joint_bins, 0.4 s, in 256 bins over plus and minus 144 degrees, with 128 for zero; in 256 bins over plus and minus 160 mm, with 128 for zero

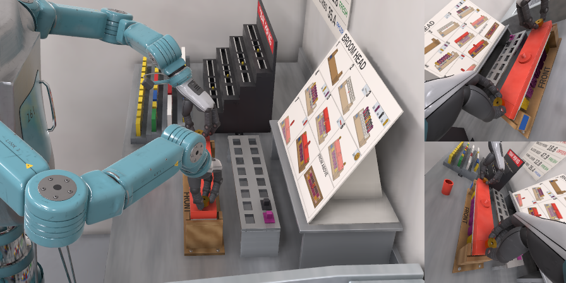R joints 78 50 -80 102 80 -52 -6, 510 -160 124, 0 -1 -100, 56 83 -1, 17, tips 14 31 124, 24 64 125, 7 62 125. L joints 70 43 -72 112 48 -68 41, 507 128 126, -1 1 -100, -89 45 1, 17, tips 17 -30 124, 24 -62 125, 6 -64 125. Torso joints 321. Base. Camera 461 -1185 899, 5 85 -52, 100 -5 2

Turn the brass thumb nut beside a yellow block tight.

126 125 129 138 99 112 178 7 128 128 128 128 128 128 128 128 128 132 127 126 115 160 135 76 6 128 128 128 128 128 128 128 128 128 128 128 128 128
